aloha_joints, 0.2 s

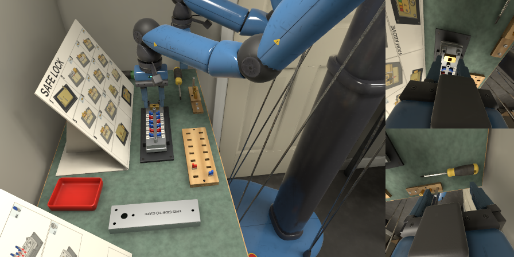R joints 24 -12 119 0 -107 -24, 329 -326 114, 0 0 -100, 0 -100 0, 94. L joints -43 23 69 0 -92 -47, 442 -124 72, 0 0 -100, -100 0 0, 40. Torso joints 828. Base. Camera 419 570 575, -11 -74 -67, -99 13 2
[-0.755, 0.405, 1.196, -0.002, -1.598, -0.813, 0.42, 0.417, -0.217, 2.084, 0.000, -1.868, -0.417, 1.00, 0.828, 0.000, 0.000, 0.000]

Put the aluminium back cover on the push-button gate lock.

[-0.710, 0.346, 1.327, -0.001, -1.672, -0.742, 0.80, 0.414, -0.218, 2.086, -0.001, -1.868, -0.414, 1.00, 0.828, 0.000, 0.000, 0.000]
